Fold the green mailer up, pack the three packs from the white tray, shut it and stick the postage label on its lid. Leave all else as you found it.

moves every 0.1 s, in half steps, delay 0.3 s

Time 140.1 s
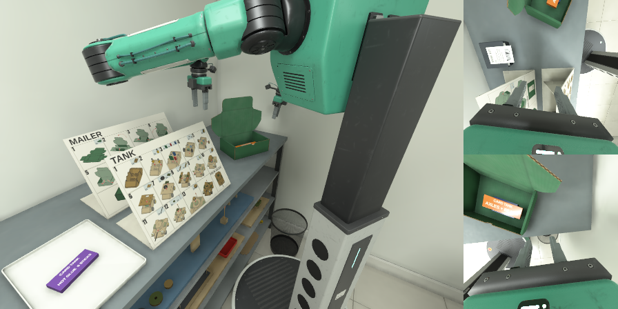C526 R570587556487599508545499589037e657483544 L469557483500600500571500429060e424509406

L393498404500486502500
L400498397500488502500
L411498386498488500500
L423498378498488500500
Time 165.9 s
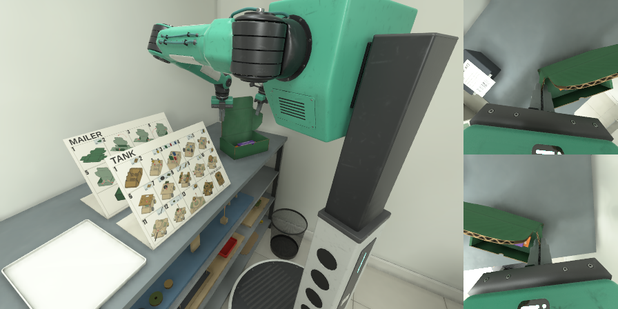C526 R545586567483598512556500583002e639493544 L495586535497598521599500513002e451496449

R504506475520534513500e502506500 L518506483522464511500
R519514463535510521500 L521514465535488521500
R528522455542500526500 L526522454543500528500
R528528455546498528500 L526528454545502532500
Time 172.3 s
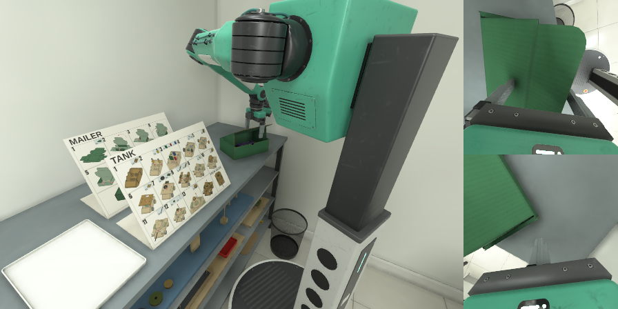C526 R552609575488599494477503597000e630498546 L538601522498600503553503415109e479497467

R404514480464482515500e374590466 L503526490e493544495
R392520453465494521500e376592453 L502530488e500540498
R399522432471502522500e408578455 L504530489
R416522421477506522500e446556465 L503526492
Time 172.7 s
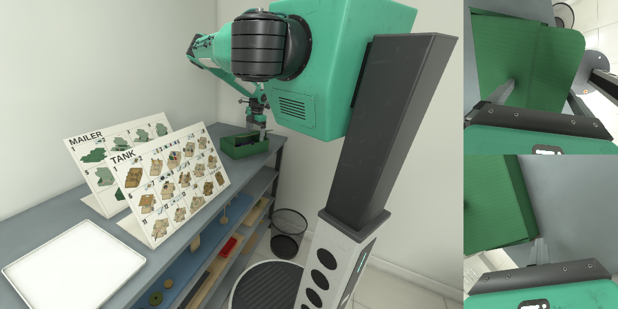C526 R536611578490593465456527585000e608514544 L539605521498600503553503415109e480501467

R454516432488504514500 L503520493
R484510448 L500512498
R498500472 L492506511
R501498490 L485504520
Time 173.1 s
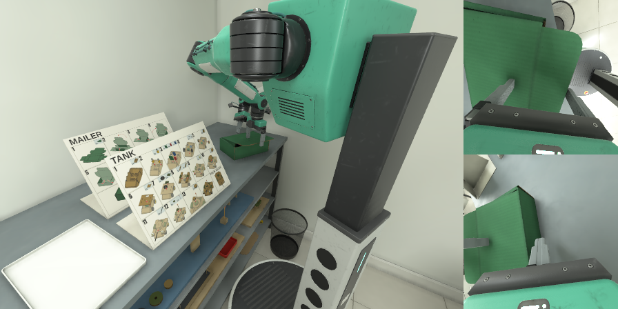C526 R515617563476581446451538578000e591529536 L539611519498600503553503415109e480507467

L486502514
hold
R503498492
L494498503
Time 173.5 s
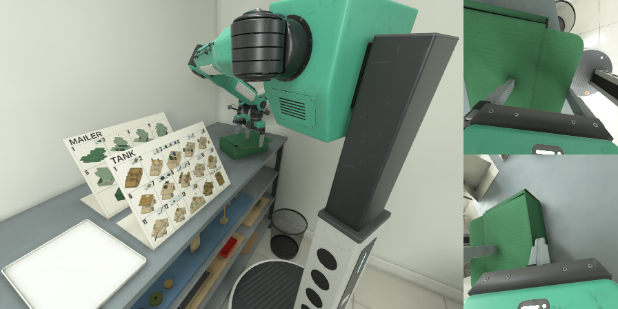C526 R514618559474580446451537579000e594529537 L538613522499600502553502415110e481509466

L494496503504500501500
L494494503516500510500e496502499
L495490505529500518500e491508495
L490486512533500519500e491510495
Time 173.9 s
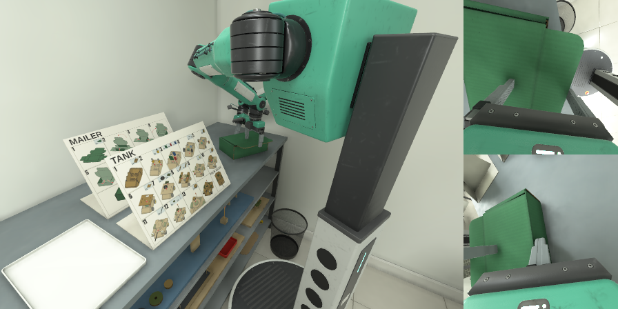C526 R514618559474581447451537579000e594529537 L538613522499600502553502415110e480510466

L483486523531500520500e504500501
L476486532527498516500e507496503
L472484541522498513500e495506497
L468484545516500510500e491518493
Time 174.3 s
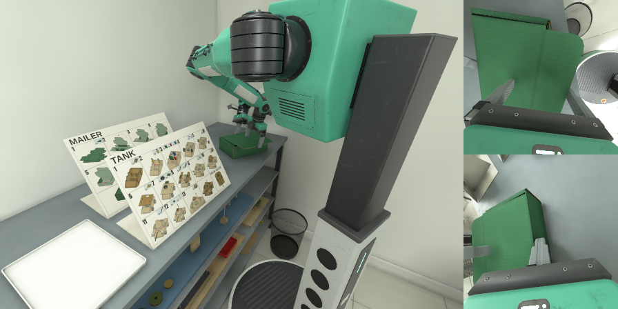C526 R514617559474581447451536579000e594529537 L537612523488597520551523417110e479510466

L471486539511500506493e493510495
L476486532511500506500e500500500
L482486527511500506490
L488490518507500503500
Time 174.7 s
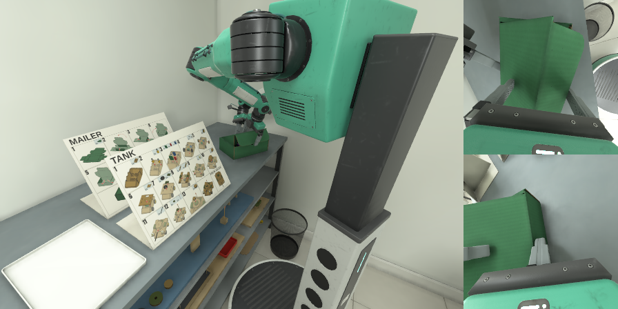C526 R514618559474581447451537579000e594529537 L533609530480593531549536421106e479512465

L492498511498500498494
L493508505480498487500
L494514503467498479500
L496516501467500479500
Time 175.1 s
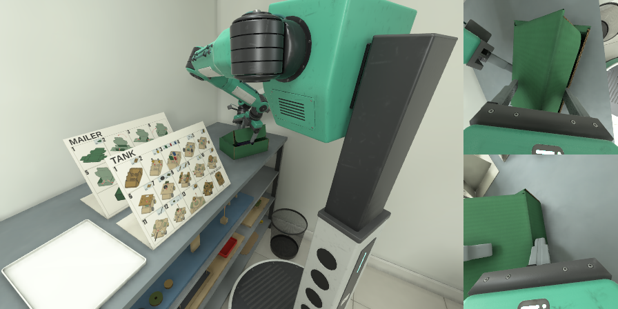C526 R514618558474580446451537579000e595530537 L530608535478591534548541422088e479511466

L497518496471500482500
L501514492478500485500
L503512490480500487504
L504514487480500487500
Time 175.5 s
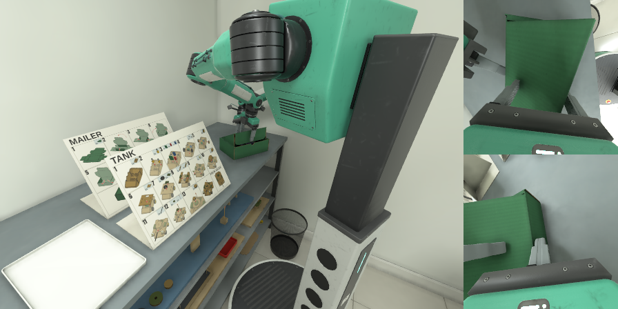C526 R515617558475580446451537579000e594530537 L529610536491599514552517416088e479516465

L506518485478500487510
L504520485482500490500e518526499
L504518487491500495507e514516500
L504514489e512512502
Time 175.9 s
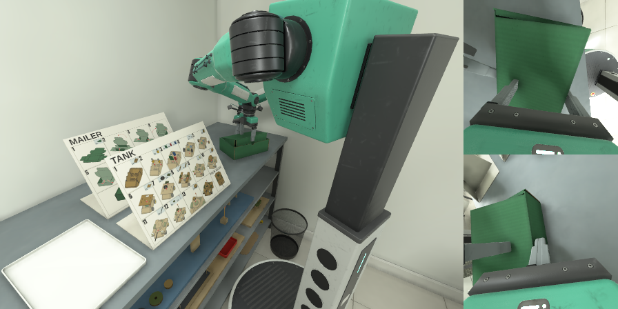C526 R515618558475580446451537579000e594530537 L530611534499600502553502415101e480520464

L503512492
L503512492495500497500
hold
hold
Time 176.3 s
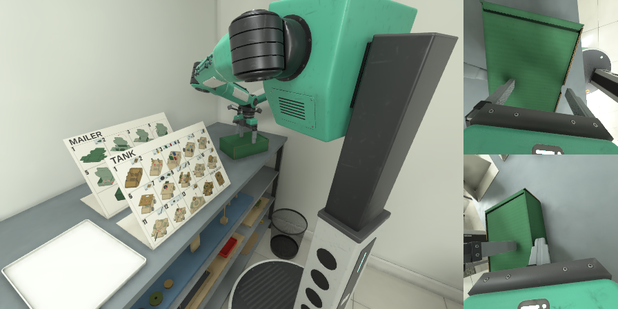C526 R515618558475581446451537579000e594529537 L531614534501600498553497415108e481522464

R506486515 L501490492
R521474535502500500500 L499466496
R555462543516498496500 L494436515498500498500
R588458536529496494510e593430541 L491418534500500500467
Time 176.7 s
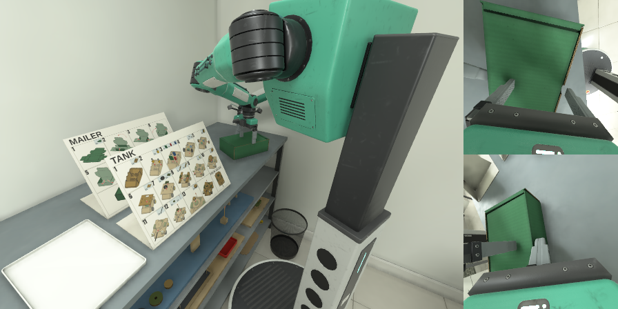C526 R515618558475580446451537579000e594530537 L531614533501600498553497415108e481522464

R607460525538494494507e616412536 L489424548502498502500
R608466508544494494500e615414524 L484440557505500503500
R599470487546494493503e607414511 L480454557505500503460
R578476454544496496500 L482468543504500501460
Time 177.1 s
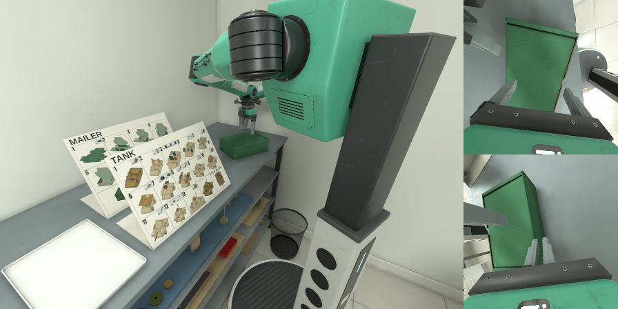C526 R529610568478589459450526583010e606520542 L529600539502600497553496415089e480517465

R559480423544498500507 L486478528504500501460
R538484401541498502500 L492484515502500502465
R518490390533500505500 L496492503
R498496389531500508504e516522498 Le510502503
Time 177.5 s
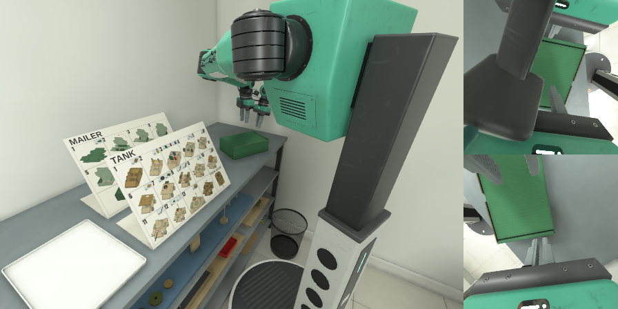C526 R549605563482598491448498586014e631500545 L526592550500600499553499415025e487513468

R472496393534498511500e512578498 Le508504503
R447494403539498517505e484596500
R415494417539498521500e428584504
R382492428538496523503e383574503
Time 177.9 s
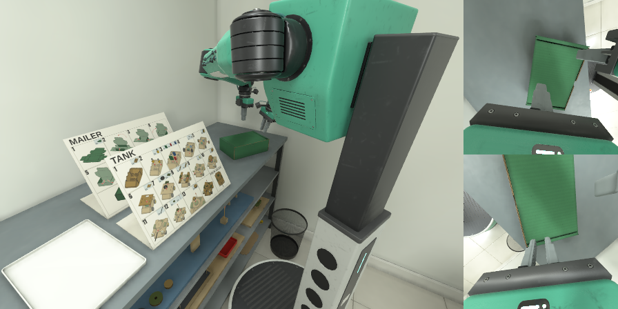C526 R552603540477596518448473581018e639495544 L525591552500600500553500415000e489512469

R367494437538494523500e366570493
R366494443538492525503e364564482
R365496449536488525500e370560470
R364498455532486526503e381552463
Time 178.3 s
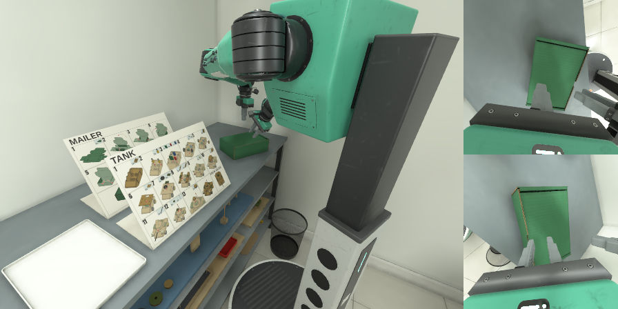C526 R532602522462582543453443568026e625513545 L525591552499600500553500415000e489512469

R362502466530480526500e395542459
R358508472528474524500e405534455
R356512481526470525500e417528456
R361516486526468523500e427528454
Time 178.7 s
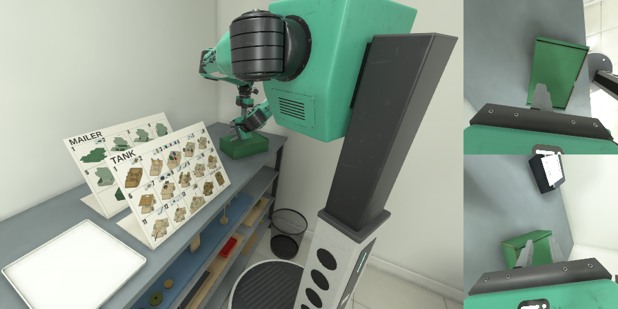C526 R501602512444560557462420547032e596527538 L525591552500600500553500415000e489512469

R380530493521472519500e438534452
R407546499514480514500e450540451
R444548506509488507500
R477542509
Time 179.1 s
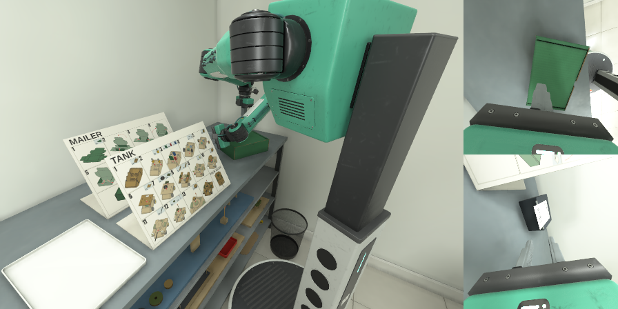C526 R470605507423537552471407523032e577534528 L525591552500600500553500415000e489512469

R496526511 L502498498
hold
hold
hold
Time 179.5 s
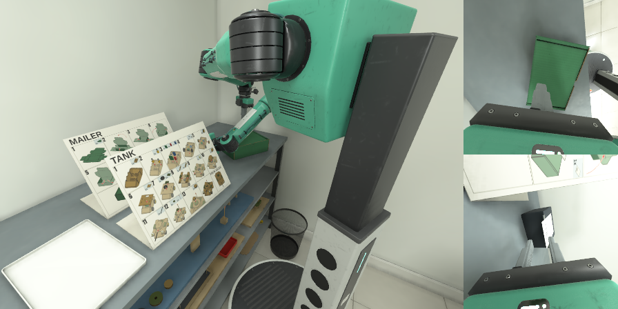C526 R459615508418530548474405516032e570542519 L525591552500600500553500415000e489512469

hold
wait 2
R500500500
hold
hold
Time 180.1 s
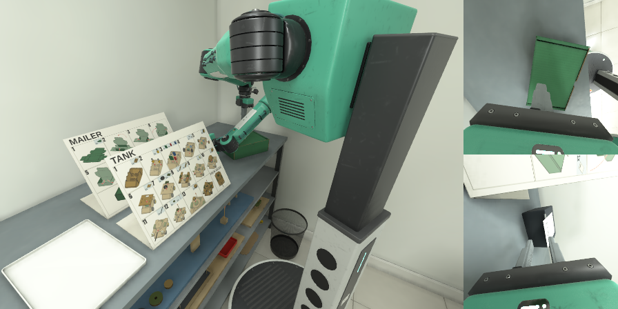C526 R459615508418531548474405516032e570542519 L525591552500600500553500415000e489512469

R500498498
R494498501
R489498508
R480498513500498500500
R470498518500496500497
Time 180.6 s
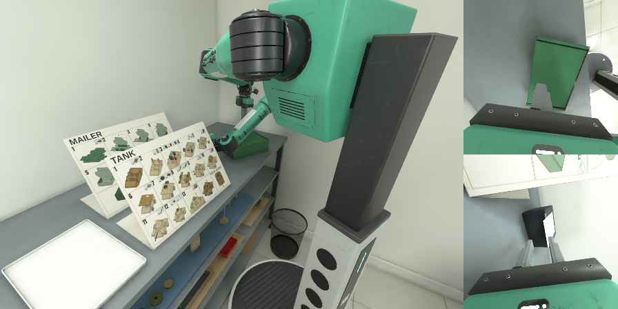C526 R459615509418531548474405516032e570542519 L525591552500600500553500415000e489512469

R468496519e480494489
R470496517
R477496511
R487496506
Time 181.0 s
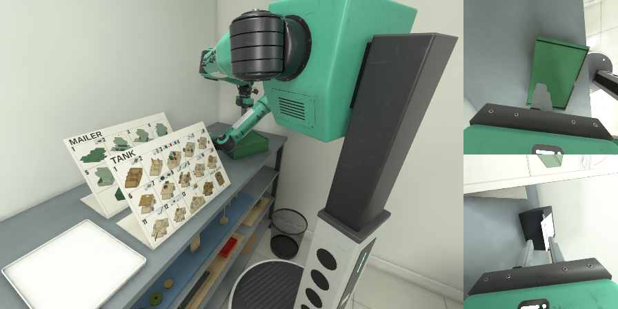C526 R455615512417531546473405516030e568542518 L525591552500600500553500415000e489512469

R494496503
hold
hold
R501498496500500500497
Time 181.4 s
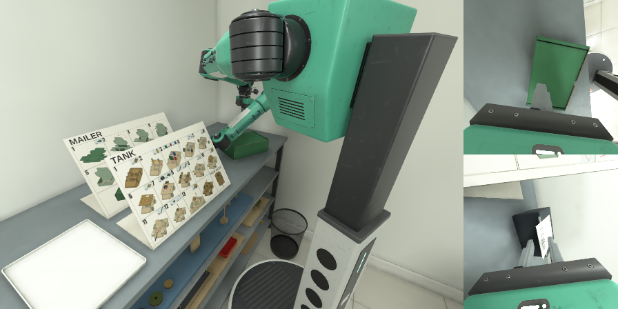C526 R449615515417531546473405515029e565541516 L525591552500600500553500415000e489512469

R502498498500500500497
hold
R500498498500500500474
hold
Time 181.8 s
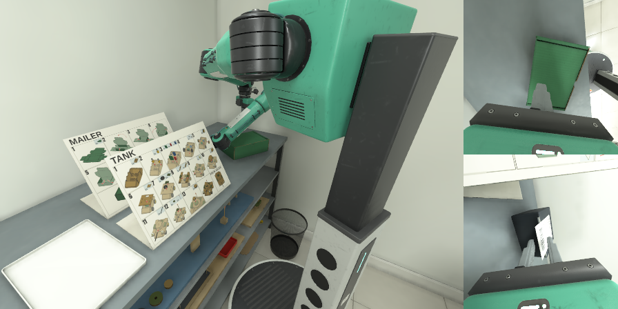C526 R449615515417531546473405516026e565541516 L525591552500600500553500415000e489512469

hold
hold
hold
hold
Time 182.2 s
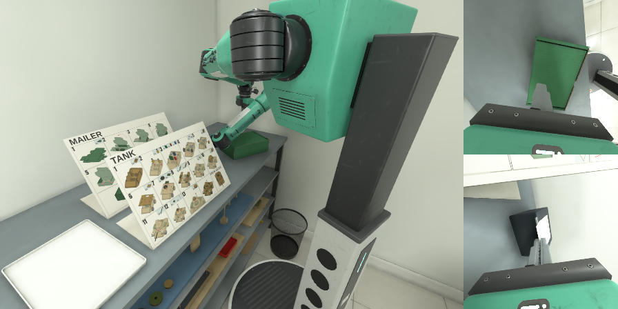C526 R449613515417529547475404515001e565541516 L525590552499600500553500415000e489512469

hold
hold
R505492495
R511466492
R523424491497502496500e512442541
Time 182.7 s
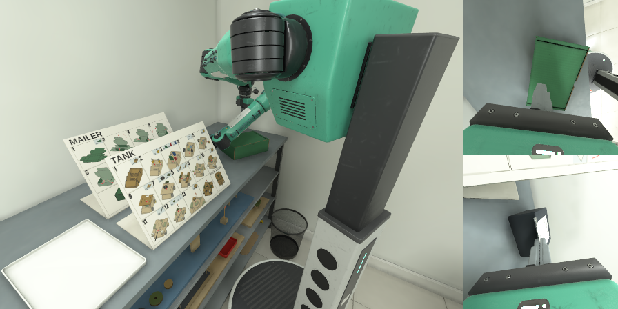C526 R449613515416528547476404514000e565542516 L525591552499600500553500415000e489512469

R544398494500504498500e524424553
R576420507500510500500e544446552
R606456519500518500500e566474549
R621482529500520500500e575492544
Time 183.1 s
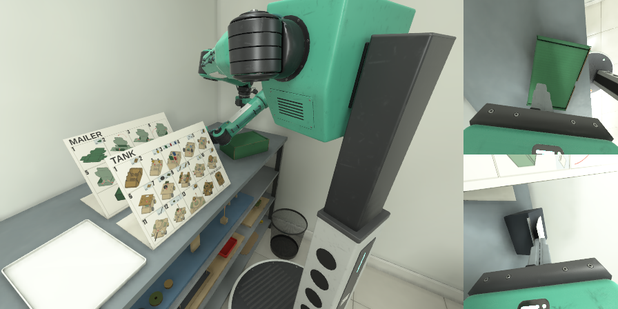C526 R451605515417531547474405516000e567535521 L524591552500600500553500415000e489512469

R626494530500520500500e578500537
R628498530500522500500e579504531
R627498528500522500500e581504527
R627500528502522500500e582504522
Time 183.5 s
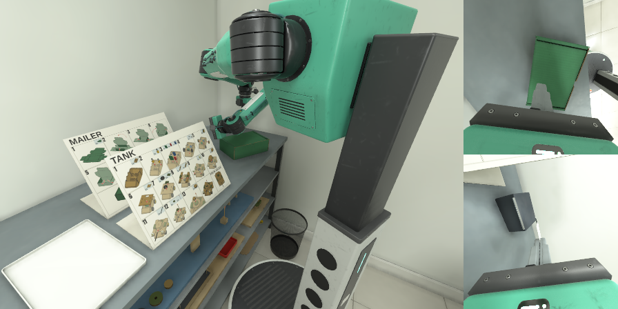C526 R472594518423531555475405519000e580527532 L525591552500600500553500415000e489512469

R630500530502524500500e584504518
R630498530500524500500e585500516
R627500528500522500500e587500512
R617504525502520502500e596514504
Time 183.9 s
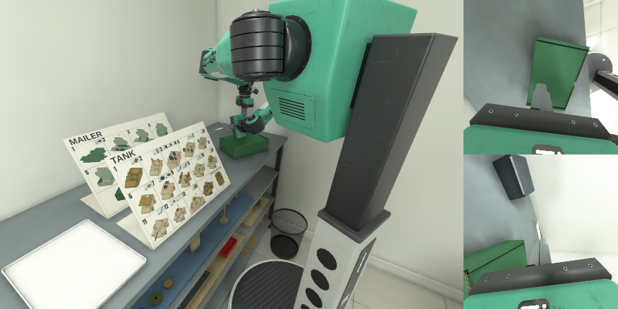C526 R500593525433531567478405523000e598527539 L525591552500600500553500415000e489512469

R602508521502518502500e596526494
R565522513502512500500
R523532503
R502522498
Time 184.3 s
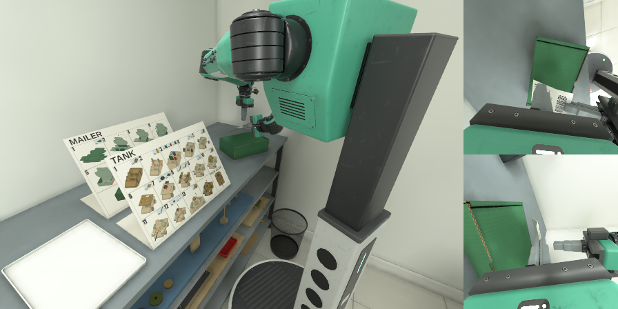C526 R527594532444531577483405526000e618528541 L525591552500600500553500415000e489512469

R498506498
R500500498
hold
hold
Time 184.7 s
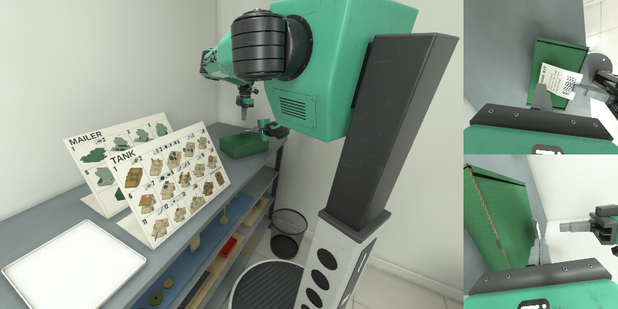C526 R536599534448531580484405526000e625533539 L525591552500600500553500415000e489512469

hold
hold
R497498496
hold
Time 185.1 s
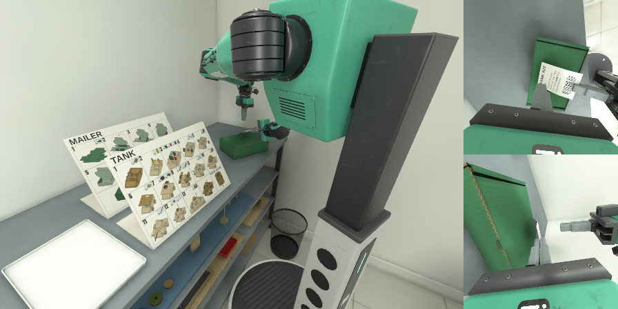C526 R536599534448531580484405526000e625533539 L525591552499600500553500415000e489512469

hold
hold
R500508498
R498520500 L499500496
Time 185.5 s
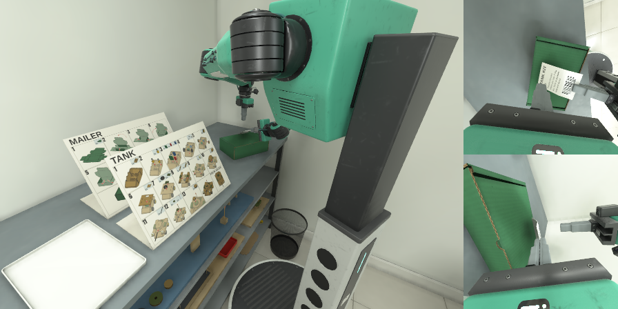C526 R536599534448531580484405526000e625533539 L525591552500600500553500415000e489512469

R498528498 L499512496
R499528496 L499526496
R503530492e491514495 L499548496
R505528491e489512496 L501566496
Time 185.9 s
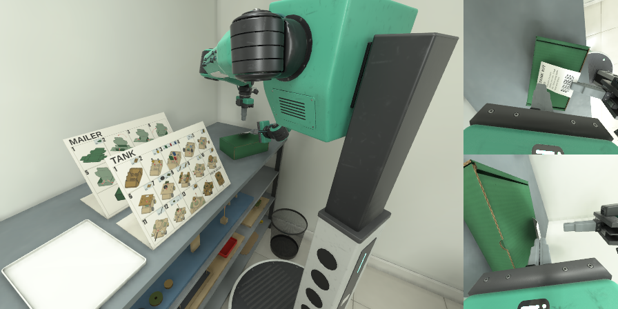C526 R536602534448531580484405526000e625534539 L525591552500600500553500415000e489512469

R503522492 L501570496
R501516494 L499562496
R501510494 L499546496
R499502496 L499530496
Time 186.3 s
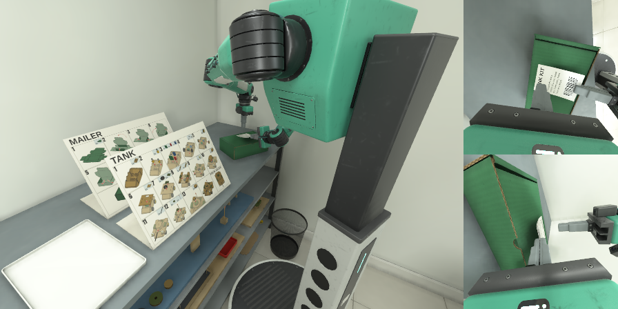C526 R536609533448531580484405526000e623538537 L525603552500600500553500415000e493519469

L499520496
L499514496
L499508496
R499498496500500500511
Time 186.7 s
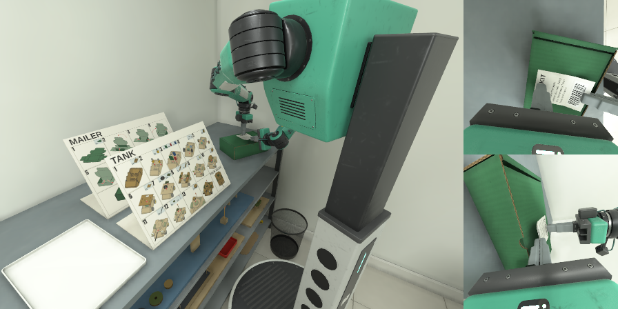C526 R536611533448531580484405526000e623540537 L525613552500600499553500415000e498526468

R504496489
R512492474e523514493 L499506496
R534482444e538526486
R552472416500500500504e547534479 Le508500501
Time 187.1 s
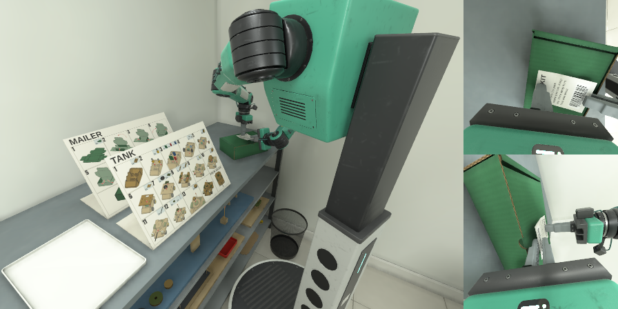C526 R536611533448530580484405526011e623540537 L525614552500600500553500415000e500527468

R552456414e559538473 L503506492
R544442427500500500513e559530473 L506506485500500500512
R531448447e538518482 L511506478
R519464465502500500505e524514486 L511506476500500500525
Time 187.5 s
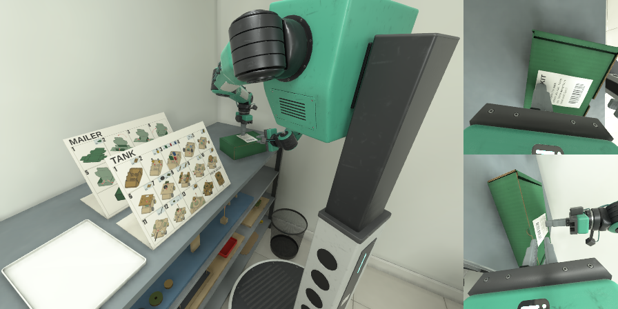C526 R545606519448531580484405527015e630545534 L525614552499600500553500415000e500527468

R508482483e515508492 L512506472
R501494494 L510506474498500498523
L514506472498500498500
L512506474498500498525
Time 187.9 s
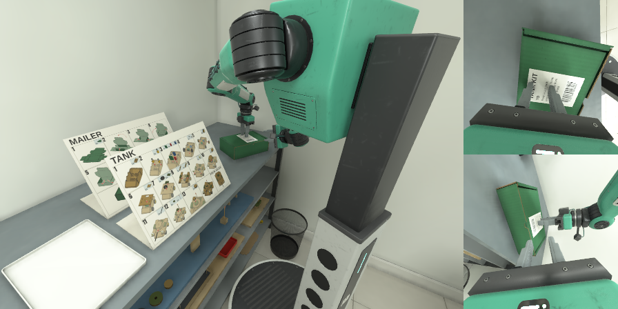C526 R551597509448531580483405527033e639550529 L528614549499600501553501415033e495526468

L512506474498500498500e494498499
L507506481498500500517
L506506483
hold
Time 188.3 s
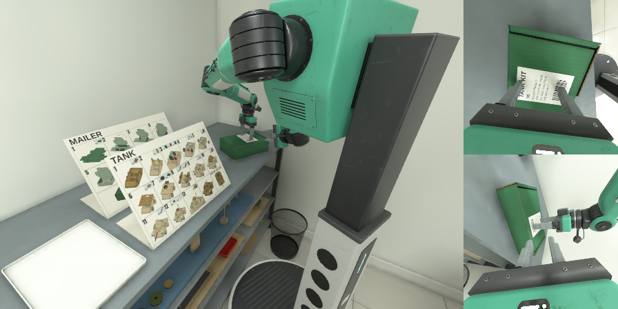C526 R551597509448531580483405526033e640550529 L530614544500600501553501415079e491525467

hold
hold
hold
L501482492
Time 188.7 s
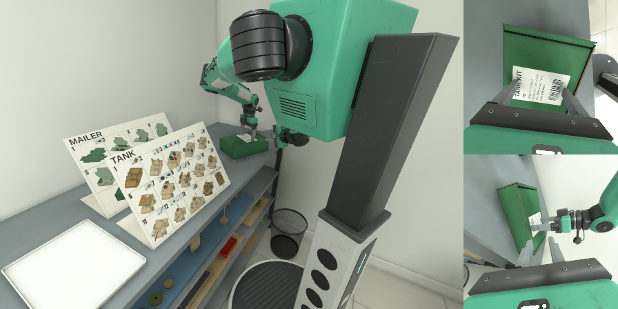C526 R551597509448531580483405526033e640550529 L531614543499600502553502415094e490524467

L496458488
L472432478498494498500
L450420459498488498500e420444481
L425428442500482498500e400442466
L409446430500478500503e394454451
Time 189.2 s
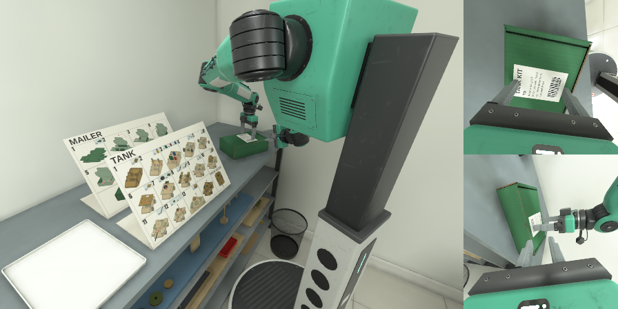C526 R551597509448531580483405526033e640550529 L531610542499600501553501415093e487521467

L402456425498476500500e399460442
L402456425498476498500e406462437
L409458430500476498500e413466432
L418464435500478500500e428472436
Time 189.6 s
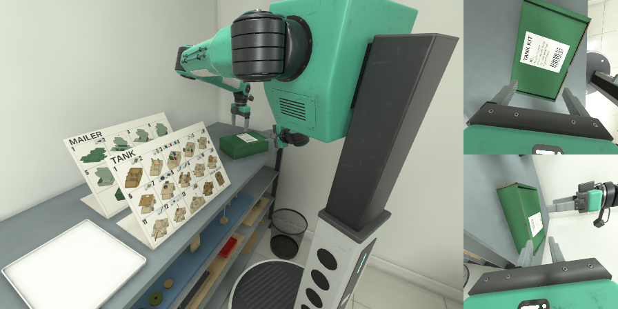C526 R551597509448531580483405526033e640551529 L516596531499600501563501423096e466509459

L438472450498484500500e450480451
L461480467498490500503
L481490483
hold
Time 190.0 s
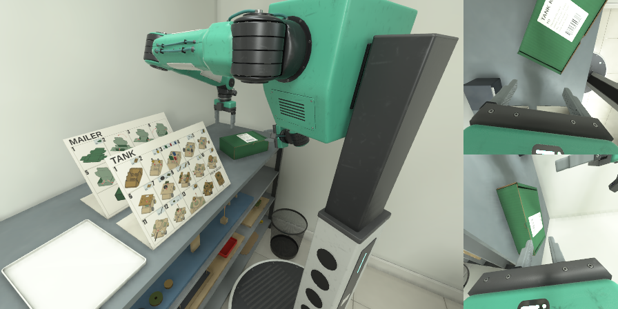C526 R551597509448531580483405526033e640551529 L496587516500600501576501435096e446501444

L500498498
hold
hold
hold
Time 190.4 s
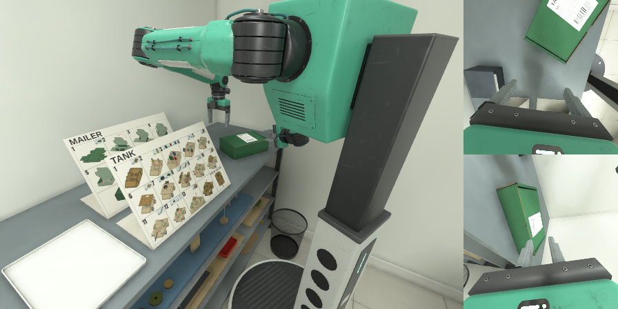C526 R551597509448531580483405526033e640551529 L491585512500600500579500438099e442499439

hold
hold
hold
hold
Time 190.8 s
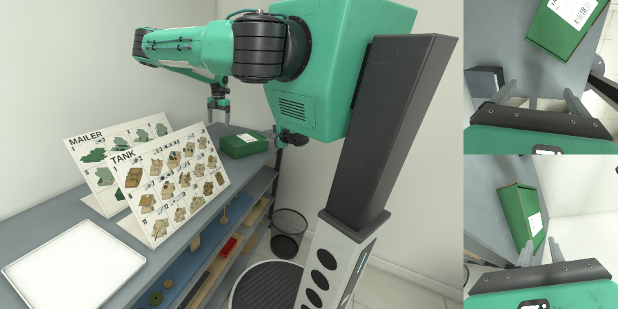C526 R551597509448531580483405526033e640551529 L491585512500600500579500438099e442499439

hold
hold
hold
hold
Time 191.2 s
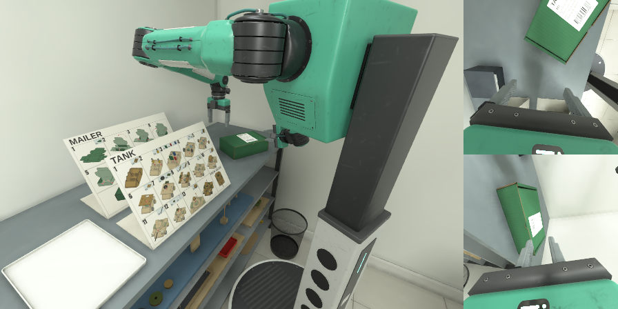C526 R551597509448531580483405526033e640551529 L491585512500600500579500438099e442499439

done
